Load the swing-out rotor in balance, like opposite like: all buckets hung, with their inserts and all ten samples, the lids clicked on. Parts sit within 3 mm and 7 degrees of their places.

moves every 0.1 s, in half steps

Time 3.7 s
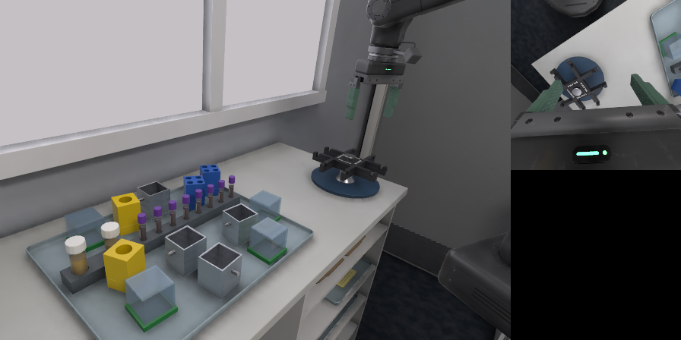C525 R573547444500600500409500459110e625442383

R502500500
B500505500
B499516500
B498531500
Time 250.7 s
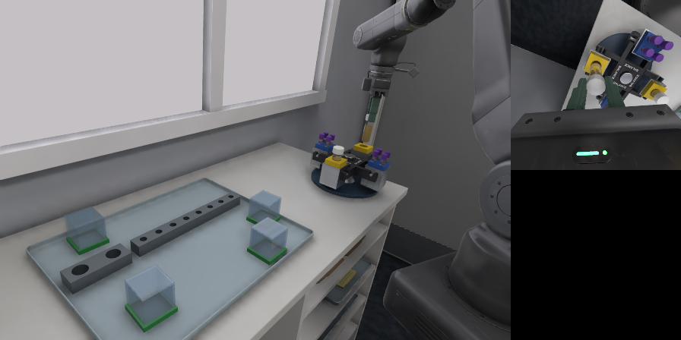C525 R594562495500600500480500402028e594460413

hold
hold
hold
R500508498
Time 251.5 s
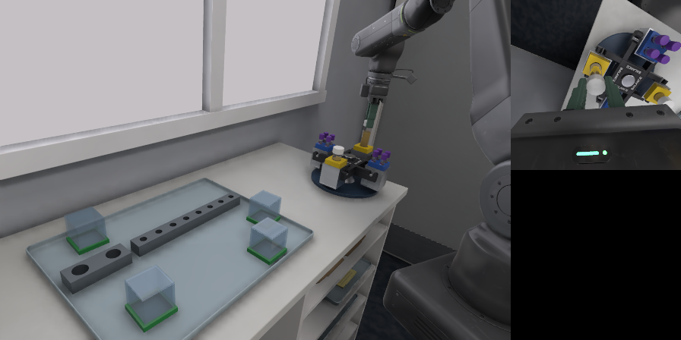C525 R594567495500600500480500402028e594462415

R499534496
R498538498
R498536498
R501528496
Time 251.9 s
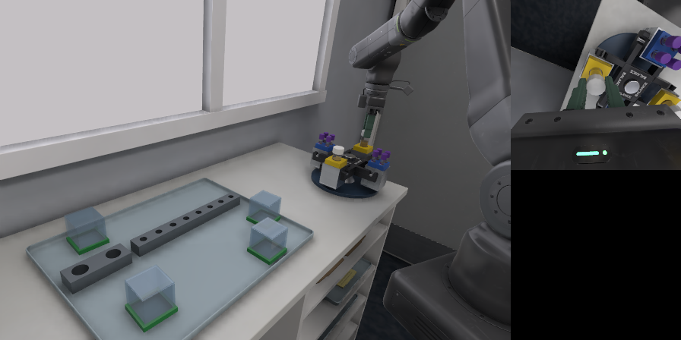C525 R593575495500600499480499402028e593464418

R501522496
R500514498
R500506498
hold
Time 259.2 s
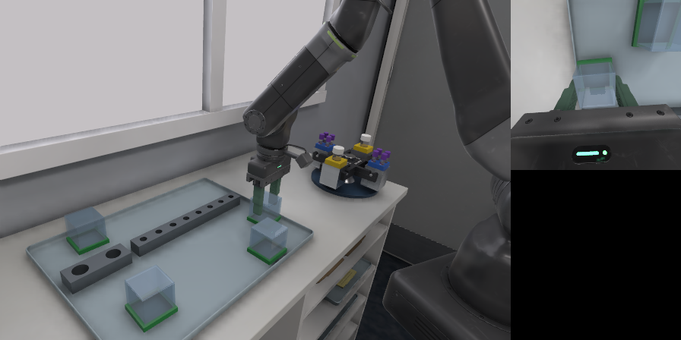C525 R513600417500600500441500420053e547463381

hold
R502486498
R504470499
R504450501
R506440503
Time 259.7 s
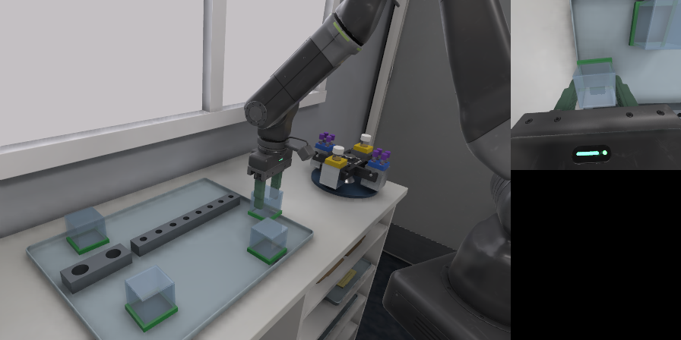C525 R514594417500600500441500420053e551459379

R514440516
R524444533
R535446553500502500500
R545448569
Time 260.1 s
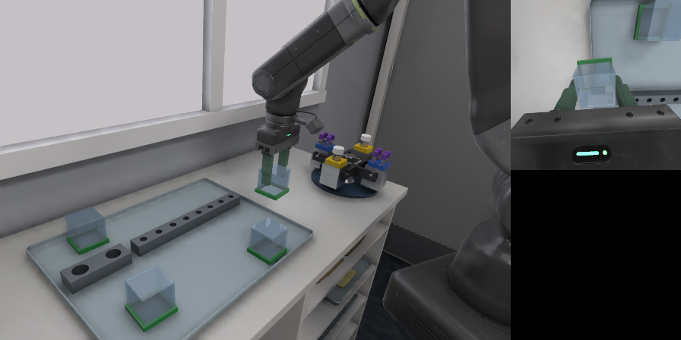C525 R518582424500600500440500420053e561454379

R551450575500502498500
R552452578500504498500
R552456578
R552460580500504500500
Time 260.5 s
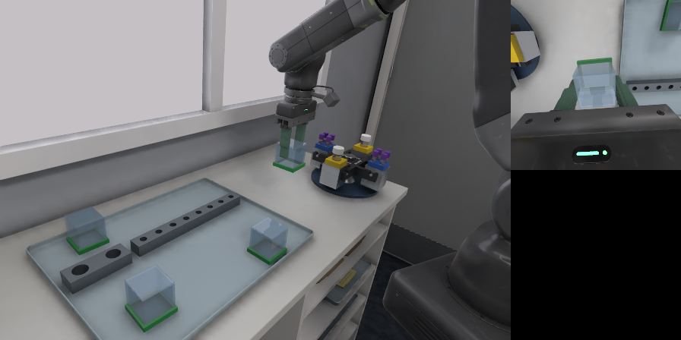C525 R529571441500600500439500421053e569452384

R554462580
R554462580500504500500
R554464580502504500500
R554468582502504500500
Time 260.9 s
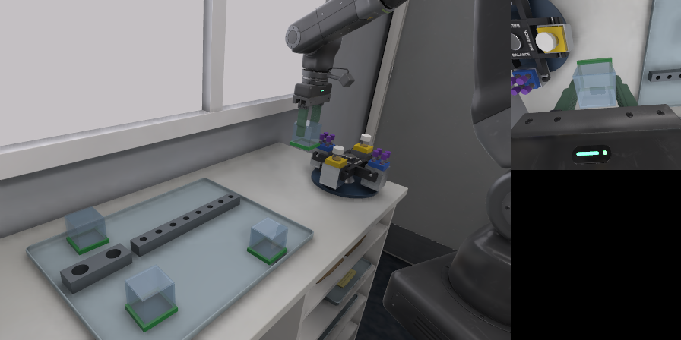C525 R540563459499600500436499423053e575452391

R554470582500504498500
R554472582500504498500
R556474582
R556478580502502500500
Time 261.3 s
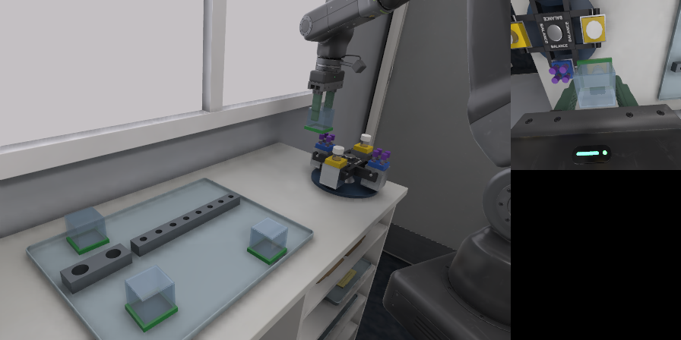C525 R552558477500600499435500424053e578456400

R551484575
R544492566500502500500
R532500549
R520504529
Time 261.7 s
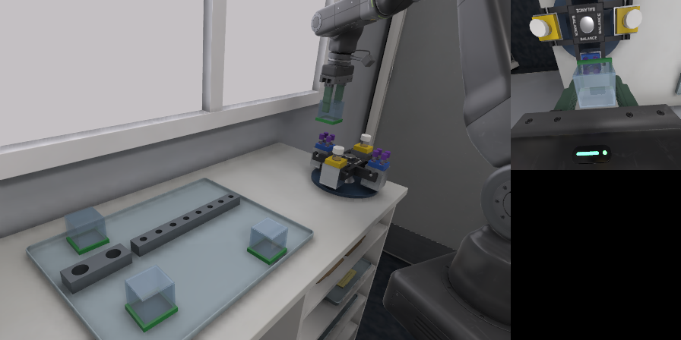C525 R561556492500600499434499425053e581460409

R509502511
R502498502
hold
R500500498
hold
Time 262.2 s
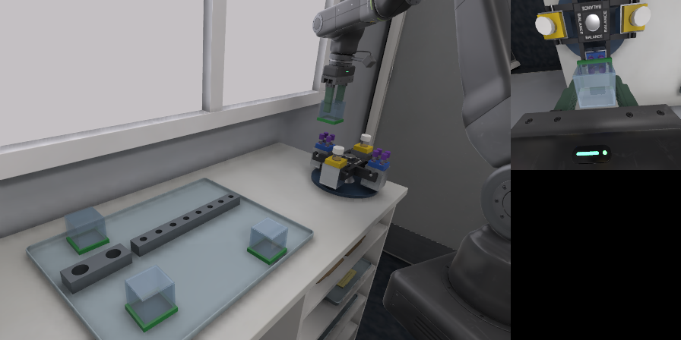C525 R563556493500600500434500425053e581461410

hold
hold
R499498496
hold
hold
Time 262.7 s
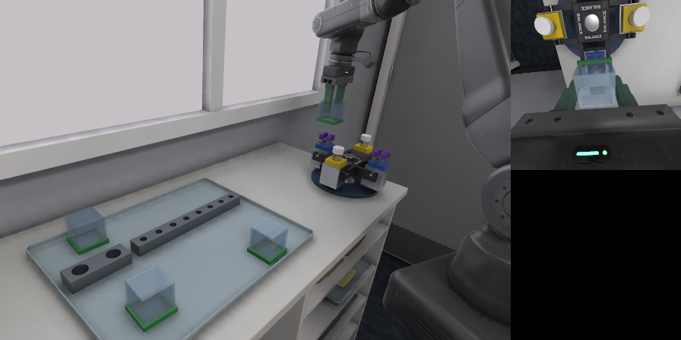C525 R562556493500600500434500425053e581461410

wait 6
R503516496502500502500
R505532495503500504500
R504544497504500503500
R502550498
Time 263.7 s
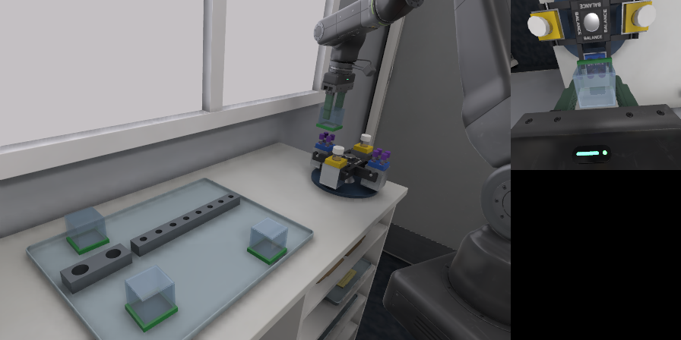C525 R563562493498600501434500425053e581462411

R500552498
R500548498
R500540498
R500530498
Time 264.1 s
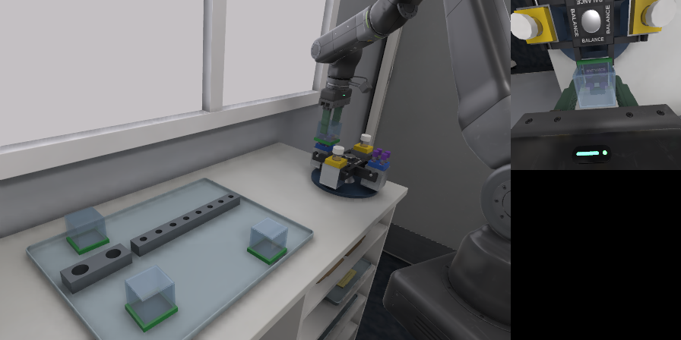C525 R563573493498600501434500425053e579465415

R500520500
R500514500
R500510498
R500508498
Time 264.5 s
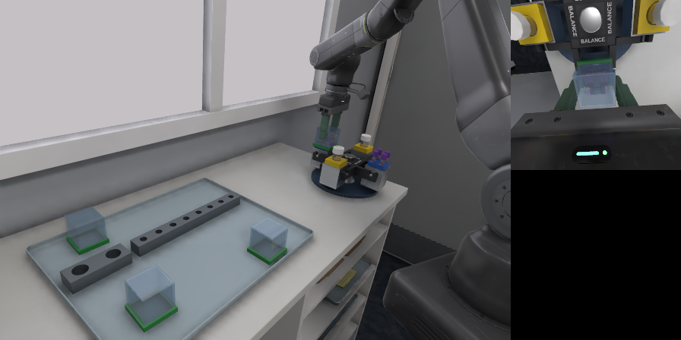C525 R563577493498600502434500425053e578467417

R500506498
R500506498
R500504498
hold
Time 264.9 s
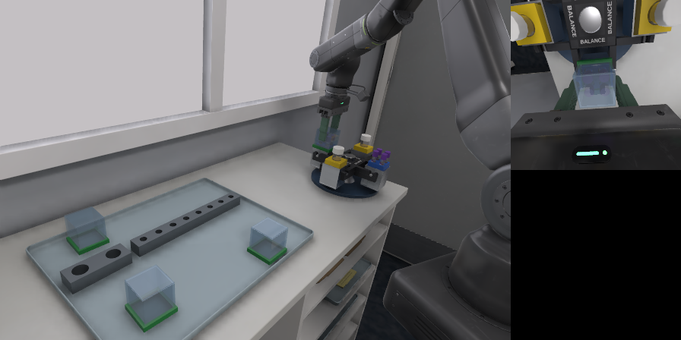C525 R563578493498600502434500425053e578467417

hold
hold
hold
hold
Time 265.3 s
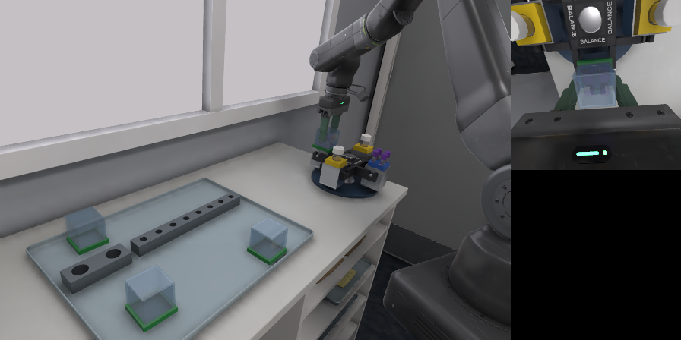C525 R563578493498600501434500425053e578467417

hold
hold
hold
hold
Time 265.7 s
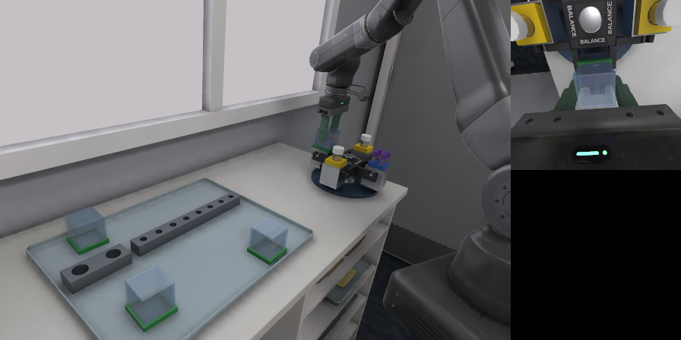C525 R563578493498600501434500425053e578467417

hold
hold
hold
hold
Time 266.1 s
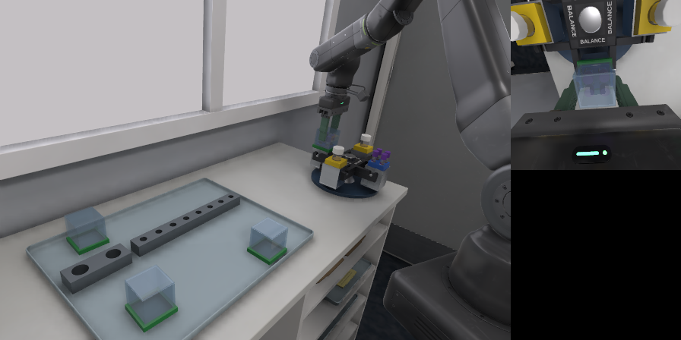C525 R563578493498600501434500425053e578467417

hold
hold
R498502498
R498500500
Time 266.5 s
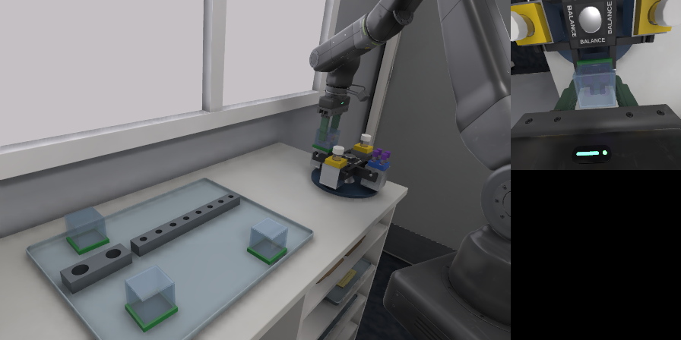C525 R562578493498600501434500425053e578467417

R498500498
R501496496
R503496494
hold
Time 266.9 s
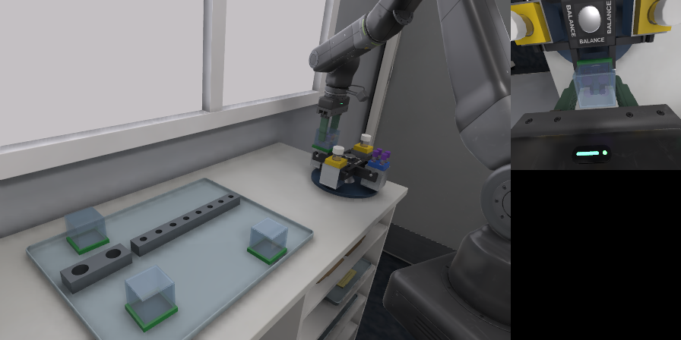C525 R562578493498600502434500425053e578467417

R504500499
hold
R502498500
R500498500
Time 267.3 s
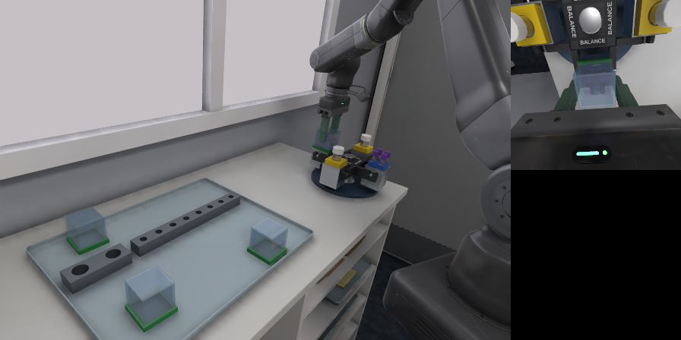C525 R563579493498600501434500425053e578467417

R500498502
R498500502
R498500498
R501500496
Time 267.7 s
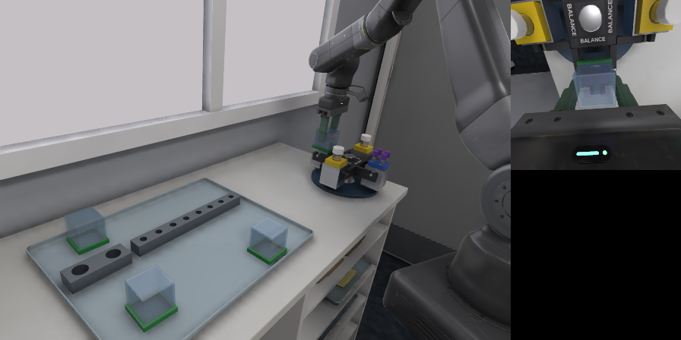C525 R562579493498600501434500425053e578468417

hold
hold
hold
hold
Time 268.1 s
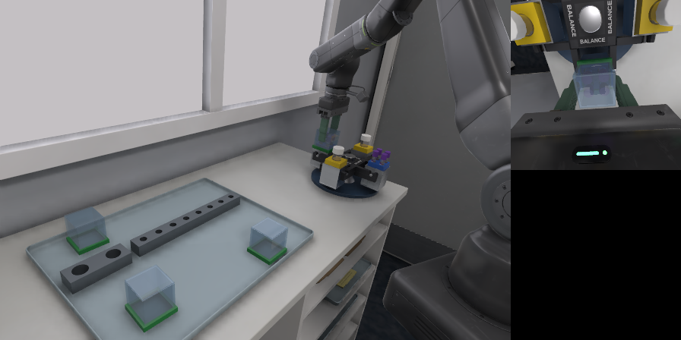C525 R562579493498600502434500425053e578467417

hold
hold
hold
hold
